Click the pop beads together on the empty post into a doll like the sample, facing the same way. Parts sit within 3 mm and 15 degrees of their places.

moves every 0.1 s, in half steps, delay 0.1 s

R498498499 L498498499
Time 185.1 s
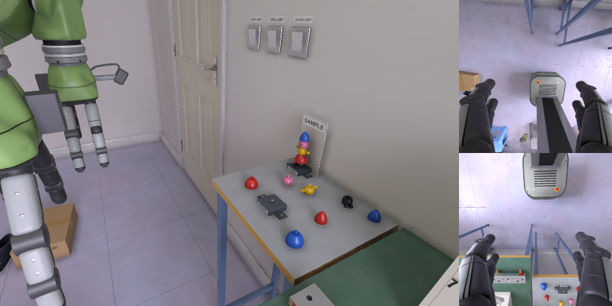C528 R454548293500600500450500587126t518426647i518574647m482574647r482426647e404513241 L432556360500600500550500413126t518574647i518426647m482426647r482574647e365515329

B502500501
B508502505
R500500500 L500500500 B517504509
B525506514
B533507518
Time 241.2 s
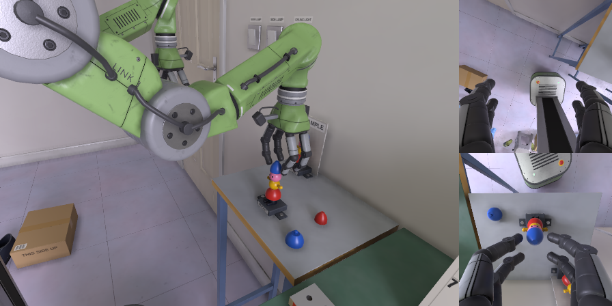C528 R531577383500600500451500587037t518473647i518526647m482527646r482474647e477531331 L453556442500600500574500433126t518574647i518426647m482426647r482574647e399515393

Rt500510500i500493500m500489500r500511500
Rt500508497i500487496m500488497r500512496
Rt500520490i500470485m500474487r500527486
Rt500530482i500457472m500464475r500537475
Rt500528485i500461476m500473483r500527483
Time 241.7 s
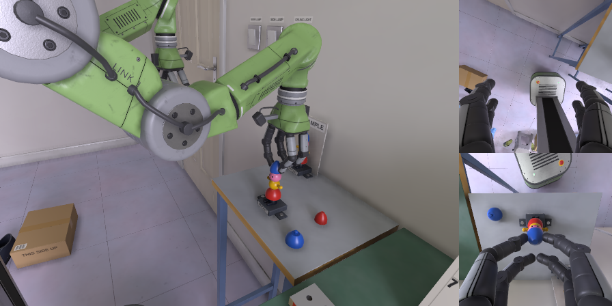C528 R531577383500600500451500587019t518482646i518518646m482506641r482495641e477531331 L453556442500600500574500433126t518574647i518426647m482426647r482574647e399515393

Rt500530484i500459475m500474484r500525484
Rt500531484i500457473m500473483r500527483
Rt500531483i500456472m500472482r500527482
R498500499t500530484i500457473r500527483
R498510499i500458474m500473483r500526483
R498522499
R498526499t500529485i500459476m500474484r500525484
R497530497
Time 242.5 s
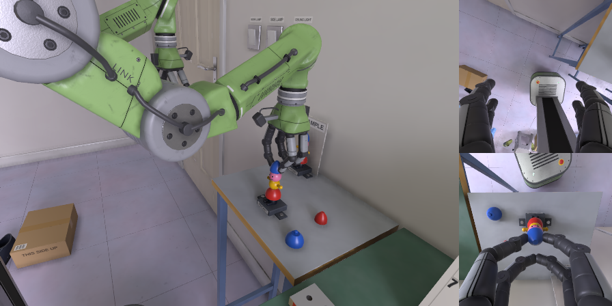C528 R531577383500600500451500587018t518483646i518518646m482506641r482496641e477531331 L453556442500600500574500433126t518574647i518426647m482426647r482574647e399515393

hold
R498530499
hold
R497530497t500530485i500458475m500474483r500526483
R497528497t500531484i500457474m500472482r500527482
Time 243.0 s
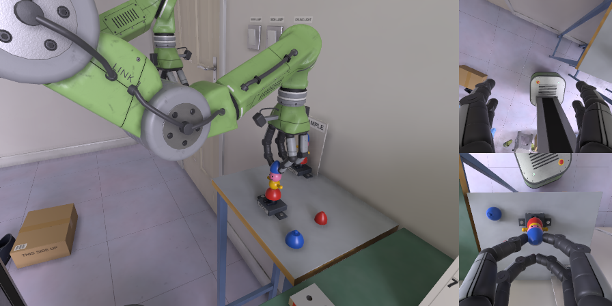C528 R531577383500600500451500587019t518483645i518517645m482506642r482496641e478531332 L453556442500600500574500433126t518574647i518426647m482426647r482574647e399515393

R497516497
R498504499
R499496498
R498492499
R498492499
Rt500530484i500459475m500474483r500525483
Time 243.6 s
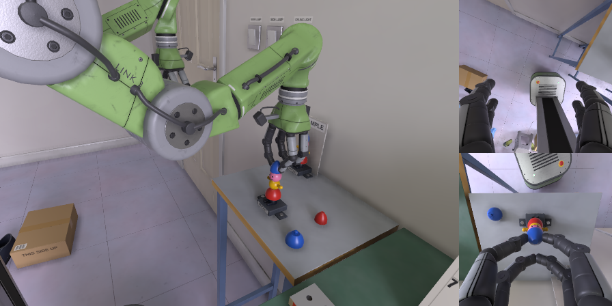C528 R531577383499600499451500587018t518483646i518517646m482505642r482496641e477531332 L453556443500600500574500433126t518574647i518426647m482426647r482574647e399515393

Rt500529485i500460476m500475484r500524485
Rt500528486i500461477m500476485r500523486
Rt500521491i500469485m500482490r500518490
Rt500508497i500489496m500493497r500507497
Rt500499500i500501500m500501500r500500499
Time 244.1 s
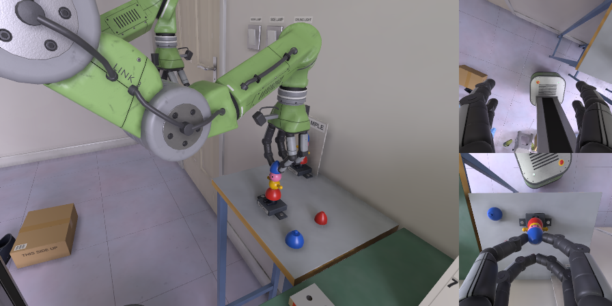C528 R531576383500600500451500587018t518483646i518517646m482505642r482496641e477531331 L453556442500600500574500433126t518574647i518426647m482426647r482574647e399515392

Rr500499500
Rt500499500i500502500m500501500r500499500
Rt500498500i500502500m500501500r500498500
Rt500494500i500505500m500508501r500492501
Rt500488500i500511500m500518503r500482503
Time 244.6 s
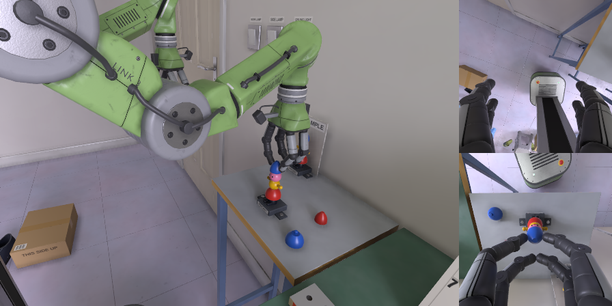C528 R531576383500600500451500587023t518480646i518520647m482508642r482493642e477531331 L453556442500600500574500433126t518574647i518426647m482426647r482574647e399515393

Rm500519503r500480504
Rt500494500m500515503r500484503
Rm500509501r500491502
Rm500505501r500495501
R498496499i500501500
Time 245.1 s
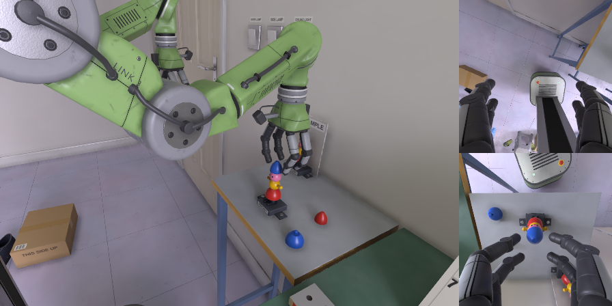C528 R531576383500600500451500587045t518469646i518530647m482528646r482472646e477531331 L453556442500600500574500433126t518574647i518426647m482426647r482574647e399515393

R498486499
R499472498
R504464486
R508462470
R514462448
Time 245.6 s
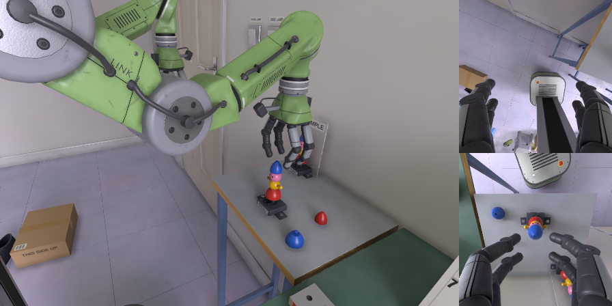C528 R531571382500600500451500587046t518469646i518531647m482531647r482470646e477529331 L453556443500600500574500433126t518574647i518426647m482426647r482574647e399515393

R520464429
R521472425
R520482429
R516494443
R512502457
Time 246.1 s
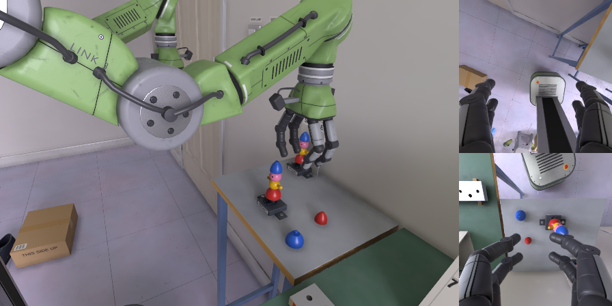C528 R537563365500600501451499587046t518469646i518531647m482531647r482470646e475524326 L453556442500600500574500433126t518574647i518426647m482426647r482574647e399515393

R506508473
R503510489
hold
hold
hold
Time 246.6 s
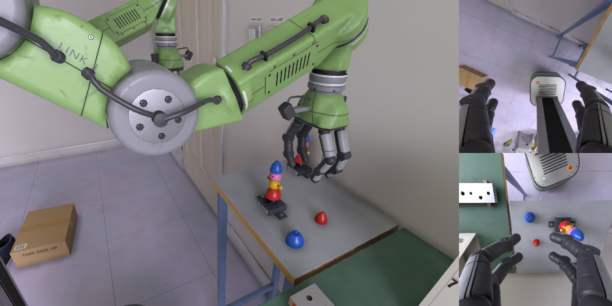C528 R539564359500600500451500587046t518469646i518531647m482531647r482470646e474525324 L453556442500600500574500433126t518574647i518426647m482426647r482574647e399515393

hold
hold
hold
R499500498
hold
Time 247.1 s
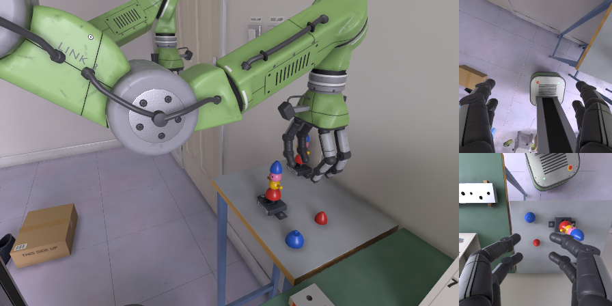C528 R539564359500600500451500587046t518469646i518531647m482531647r482470646e474525324 L453556442500600500574500433126t518574647i518426647m482426647r482574647e399515393

hold
R498498499
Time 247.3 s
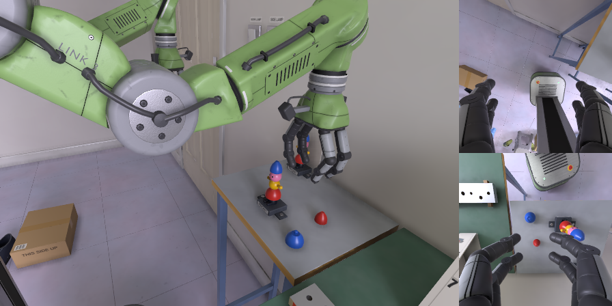C528 R539564359500600500451500587046t518469646i518531647m482531647r482470646e474525324 L453556442500600500574500433126t518574647i518426647m482426647r482574647e399515393

done
